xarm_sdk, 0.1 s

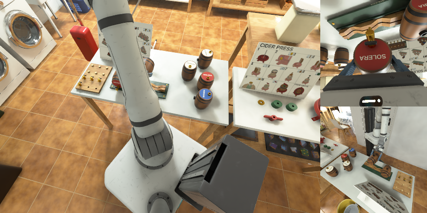R 386 -329 197, 22 -67 -70, 97 24 8, 98. Base. Head -55 61. Camera -38 96 833, 28 -40 -87, -82 -57 0
arm.set_servo_cartesian([386.3, -328.6, 196.9, 173.2, 44.8, 98.8])
arm.set_gripper_position(754)
base.move(0.0, 0.0, 0.0)
head.move(-55.0, 60.9)

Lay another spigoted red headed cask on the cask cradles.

arm.set_servo_cartesian([408.0, -290.7, 156.2, 177.8, 41.9, 108.0])
arm.set_gripper_position(679)
